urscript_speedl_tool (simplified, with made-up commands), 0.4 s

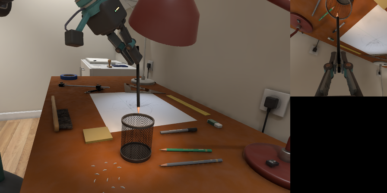R -26 28 427, 55 74 39, -77 26 58, 7. Camera 273, 2 28 96, 100 -7 0

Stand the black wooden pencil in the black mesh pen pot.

speedl(in_tool([0.111, 0.036, 0.121, -0.02, -0.02, 0.02]), a=5)
rq_move(255)
